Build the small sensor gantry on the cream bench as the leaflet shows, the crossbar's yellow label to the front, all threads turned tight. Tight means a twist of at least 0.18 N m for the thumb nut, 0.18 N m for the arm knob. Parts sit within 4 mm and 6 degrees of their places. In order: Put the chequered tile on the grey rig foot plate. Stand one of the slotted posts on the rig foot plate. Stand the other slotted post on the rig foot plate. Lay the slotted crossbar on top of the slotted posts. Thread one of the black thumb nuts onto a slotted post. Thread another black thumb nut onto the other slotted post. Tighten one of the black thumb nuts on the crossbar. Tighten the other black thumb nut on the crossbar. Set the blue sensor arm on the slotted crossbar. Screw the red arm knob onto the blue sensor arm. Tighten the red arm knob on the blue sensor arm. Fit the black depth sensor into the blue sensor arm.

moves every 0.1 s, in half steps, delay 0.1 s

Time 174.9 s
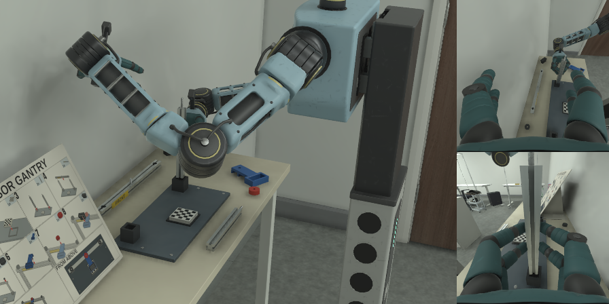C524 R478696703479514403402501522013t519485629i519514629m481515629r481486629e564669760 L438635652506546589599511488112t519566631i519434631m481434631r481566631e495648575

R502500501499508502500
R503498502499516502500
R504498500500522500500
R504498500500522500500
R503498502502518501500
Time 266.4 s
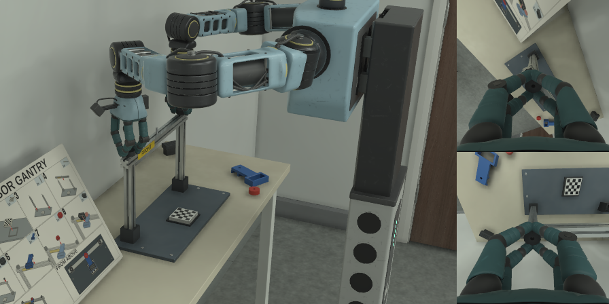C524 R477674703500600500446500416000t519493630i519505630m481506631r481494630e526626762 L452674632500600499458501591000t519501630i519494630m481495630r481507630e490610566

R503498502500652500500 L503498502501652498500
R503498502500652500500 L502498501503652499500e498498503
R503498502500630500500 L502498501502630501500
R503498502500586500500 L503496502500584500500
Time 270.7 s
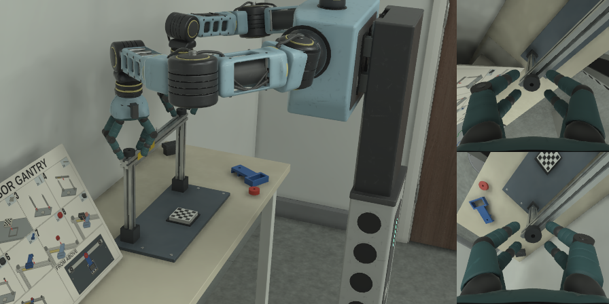C524 R477674703500600500409500458038t519473631i519527631m481527631r481473631e526628762 L452674631501600500592500539039t519528631i519472631m481472631r481527631e490609566

R497498514 L510498487
R497498514 L510498487
R496498516 L510500487
R497500514e502492505 L509500489
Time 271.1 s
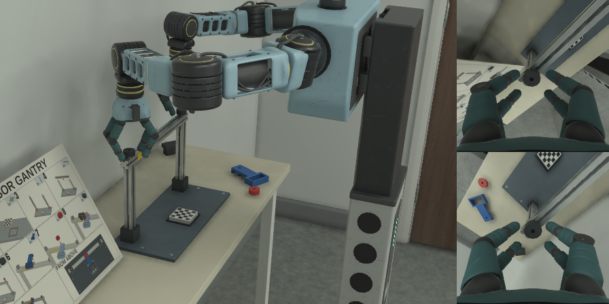C524 R476674705500600500409500458038t519473631i519527631m481527631r481473631e527628762 L453674629501600500592500539039t519528631i519472631m481472631r481527631e492610564

hold
L505498496
hold
hold
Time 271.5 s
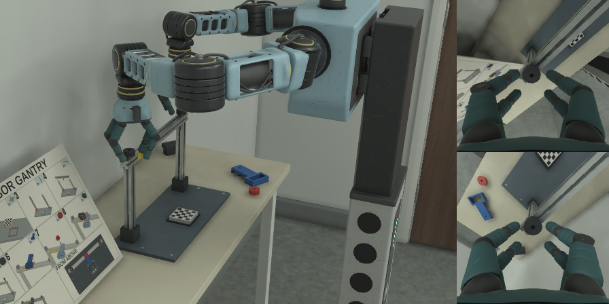C524 R475674707500600500409500458038t519473631i519527631m481527631r481473631e527627763 L454674628501600500592500539039t519528631i519472631m481472631r481527631e493610563

hold
Rt500505500i500495500m500495500r500504500 Lt500495500i500505500m500505500r500495500
R503498499499500502500 L501500503499502502500
R504496497t500505500i500495500r500504500 L498500503501504503500t500495500
Rt500505500i500495500m500495500r500504500 L498500503t500495500i500504500m500505500r500495500
R503498499499502502500t500505500i500495500r500504500 Lt500495500i500504500m500505500r500496500
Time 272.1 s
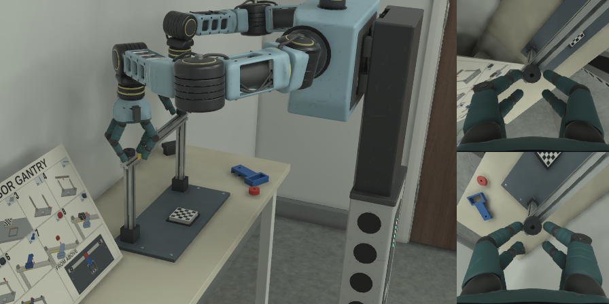C524 R475674707500600500409500458028t519478631i519523631m481523631r481476631e527627763 L453674628500600500592500538029t519522631i519477631m481477631r481523631e493610563

Rt499500500i500495500m500496500r500504500 L501500503500504500500t500495500i500504500r500496500
R504500500500504500500t500499500i500500499m500496501r500504501 Lt500501500i500499500m500505500r500496500
R504500500500504500500i500500499m500496500r500504500 L502498501500504500500t500501500i500499500m500505500r500496500
R503500502500504500500m500495500r500504500 Lr500496500
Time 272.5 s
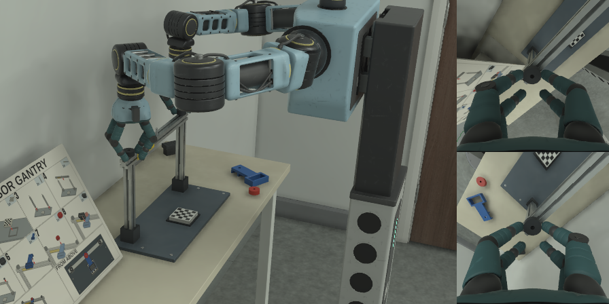C524 R475674706499600499409499459026t518478631i519521632m481519631r481480631e527627763 L453674628500600500593500537025t519520631i519478631m481482631r481519631e493610563

R503498502500504500500m500494500r500505500 L502498501500504500500m500505500r500496500
Rr500505500 Lm500504500r500496500
R503498502500504500500i500501500m500495500r500505500 L502498501500504500500m500505500r500496500
Rm500495500r500505500 Lm500505500r500496500
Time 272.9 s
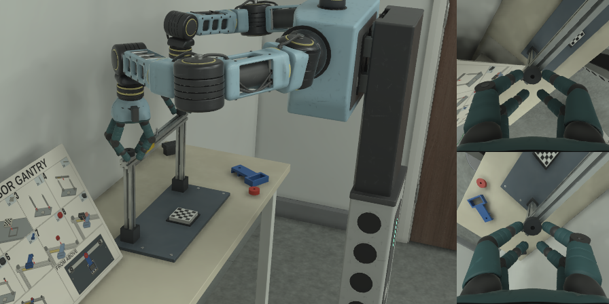C524 R476674706500600500408499461027t519478631i519522631m481513631r481486631e527627763 L453674628500600500594500535027t519521631i519478631m481488631r481514631e493610563

R503500502500504500500m500495500r500505500 L502498501499504502500m500505500r500496500
R503500502500506500500m500495500r500505500 L502498501499506502500m500505500r500496500
R506500501500516500500m500495500r500505500 L500500500500520500500m500505500r500501500
R508498502500528500500r500505500 L498500499500534500500t500492497i500512496m500510495r500490495
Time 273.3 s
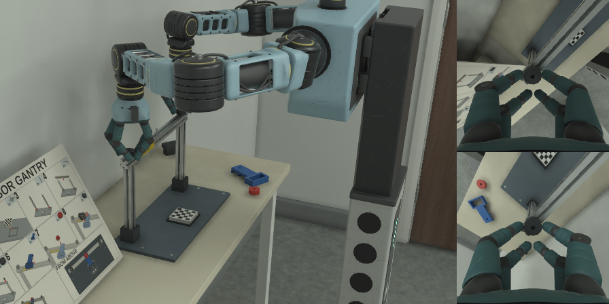C524 R476674707500600500407500463027t519478631i519522631m481508631r481491631e527627764 L453674628500600500594500533027t519521631i519478631m481492631r481510631e493610563

R508498502499536502500t500509497i500488496m500488494r500511494 L496498500500544500500t500479491i500531486m500526482r500473483
R508498502499540502500t500522491i500469486m500471480r500528481 L494498499500548500500t500469483i500543472m500537467r500461468
R508500502500542500500t500502499i500497500m500495498r500505498 L493496501500550500500t500469482i500544469m500537465r500460466
R511498501500542500500t500514495i500479492m500477487r500522488 L495496502500550500500
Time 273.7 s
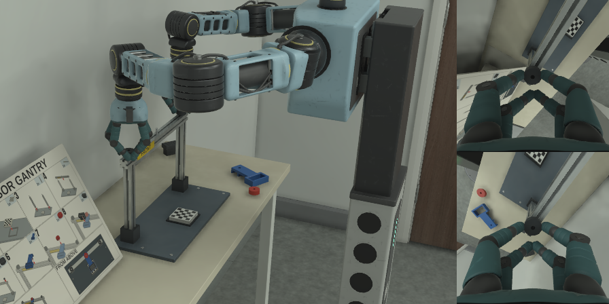C524 R476674707499600500402499480021t519482630i519519630m481505631r481494630e528628764 L452674628500600500599500512021t519517630i519481630m481497629r481507629e493610563

R511498501500542500500t500525487i500463478m500463471r500536472 L495496502500550500500t499470483i500544469
R511498501500542500500t500531482i500456469m500457460r500543461 L495496502500548500500
R511498501500542500500t500530483 L497496501500534500500
R509498500500538500500
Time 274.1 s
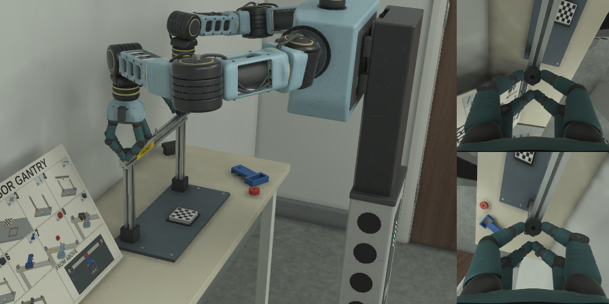C524 R478674707499600500400499503020t519483629i519519630m481504631r481495630e528629764 L451674628500600500599500485020t519517629i519481630m481497629r481506629e492610564

R509498500500528500500i500456468
hold
hold
R503500502
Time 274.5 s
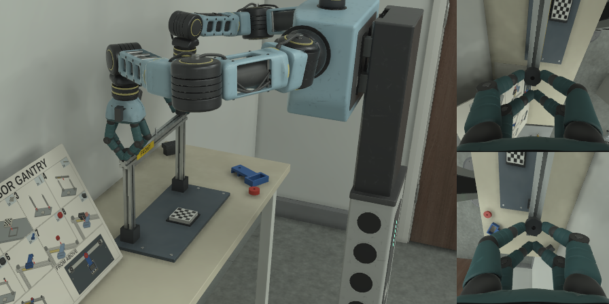C524 R478674707499600500402499521020t519483629i519519630m481504631r481495630e528629764 L450674628500600500597500476019t519517629i519482630m481497629r481506629e492611564

hold
hold
R506498501498508499500 L501496498500510500500
R506498501498520499500 L498496499500524500500
R509500500500532500500e501498503 L496496500500538500500
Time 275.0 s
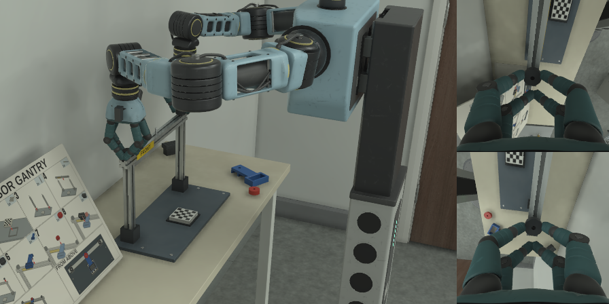C524 R478674707499600500402499522020t519483629i519519630m481504631r481495630e528630764 L450674628500600500597500475019t519517629i519482630m481497629r481506629e492611564

R509500500500538500500 L495496502500546500500e493494508
R510500499500540500500 L495496502500548500500
R510500499500542500500 L493496501500550500500
R510500499500542500500 L493496501500550500500
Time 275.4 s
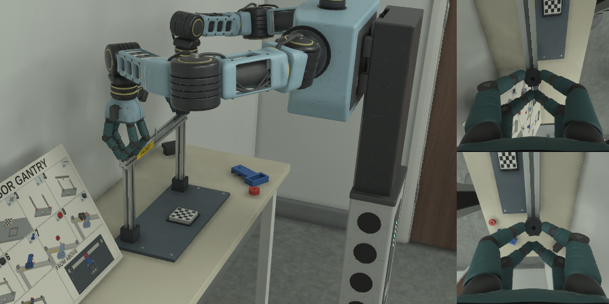C524 R479674706499600500408499540020t519483629i519519630m481504631r481495630e529629765 L449674629500600500589500454018t519517629i519482630m481497629r481506629e491610565

R510500499498542499500 L495496502500550500500
R510500499498542499500t500528485 L495496502499542502500
R510500499499542497500
R510500499501534498500
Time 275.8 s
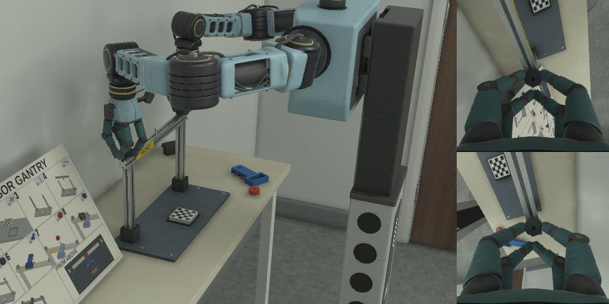C524 R480674706498600499422499562020t518483629i519519630m481504631r481495630e529631764 L449674630500600500572500430016t520516629i519484630m481497629r481506629e490610566

R507500499501522498500 L497496494500504500500
hold
R506500501
hold
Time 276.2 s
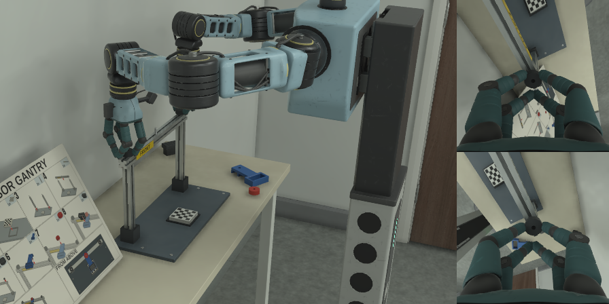C524 R480674705499600500430499571020t518483629i519519630m481504631r481495630e529631764 L449674630500600500569500428015t519516629i519484629m481497629r481506629e490610566

hold
L503498499500500500500
hold
Ri499455467 L501498498i500540471
hold
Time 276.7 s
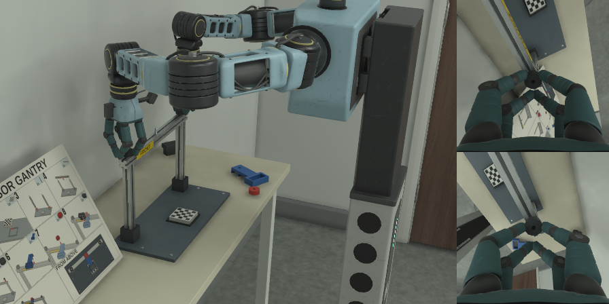C524 R481674705499600500430499571020t518483629i519519630m481504631r481495630e529631764 L449674630500600500569500427014t519515629i519485629m481497629r481506629e490610566

hold
Lt500483492i500526486m500525482r500473483
L495496493499496502500t500497499i500505498m500504498r500496498
L491496491t500502500i500498500m500497500r500503500
Rt501528485i499456467 L493496492t500503500i500497500m500495500r500506500
Ri499456467 Lt499507500i500493500m500487500r500513500
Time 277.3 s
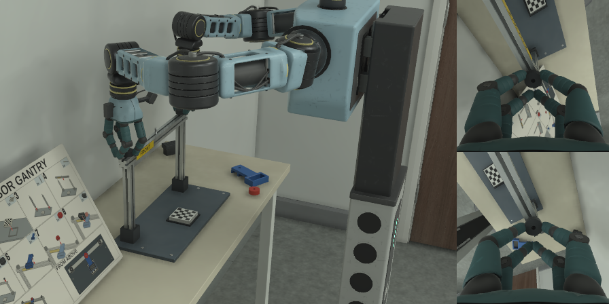C524 R481674705499600500430499571020t518483629i519519630m481504631r481495630e529631764 L449674630500600500569500428020t520518629i519482630m481495629r481509630e490610566

Ri499455466 L498498495500496500500t499511501i500488501m500479501r500517501
Ri499455466 Lt499512501i500488501
Ri499456466 Lt500507501i500496501m500488501r500509501
Ri499456466 L503498502500498500500t500499501m500494501
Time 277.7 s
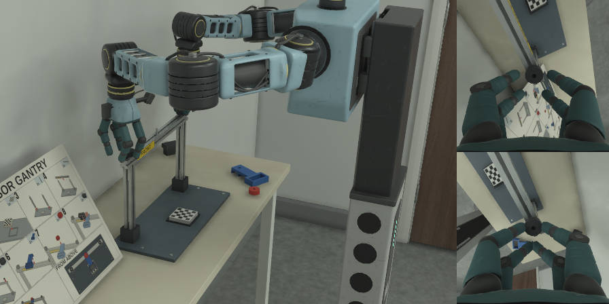C524 R481674705499600500430499571020t518483629i519519630m481504631r481495630e529631764 L448674629500600500570500429043t519531630i519471631m481476630r481524630e491610566

Ri498456467 Lt500496500
Ri498456467 L503498502500498500500t500496500
Ri498456467
Ri498456467 L504498500500492500500
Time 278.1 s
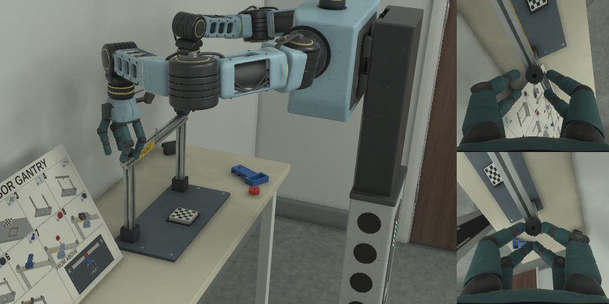C524 R481674705499600500430500571020t518483630i519519630m481504631r481495630e529631764 L448674629500600500571500429039t519528631i519473631m481473631r481527631e491610566

Ri498456467 L505498498499480502500
Ri498456467 L508498498499466502500
Ri498456467 L508498498500458500500
Ri498456466 L511498497500456500500
